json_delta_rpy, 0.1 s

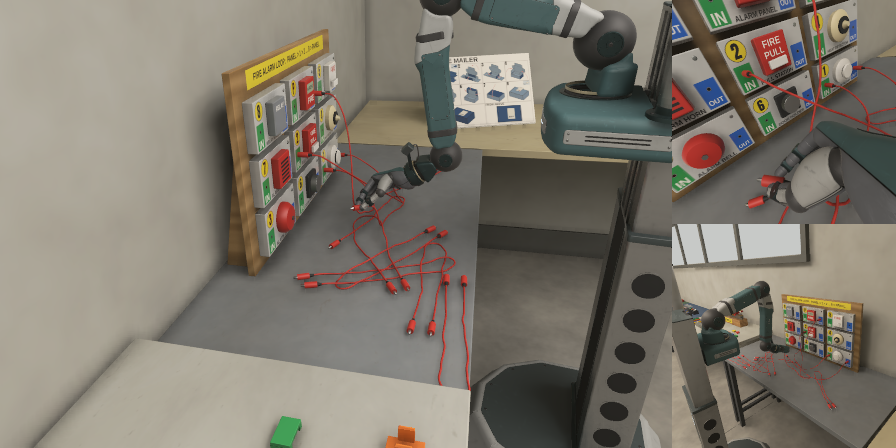R 548 117 899, 49 67 -56, 72 -67 -17, 2, tips 15 35 124, 16 59 126, 7 45 64. Base. Camera 155 1236 1442, 34 -83 -45, -93 -36 -4

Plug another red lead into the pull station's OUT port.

{"arm": {"position": {"x": -6.6, "y": -17.8, "z": 12.2}, "rotation": {"roll": 2.0, "pitch": 1.8, "yaw": -3.8}, "grip": 0.00, "thumb": {"thumb_x": 0.5, "thumb_y": 1.1, "thumb_z": -0.5}, "index": {"index_x": 0.5, "index_y": -1.0, "index_z": -0.5}}}
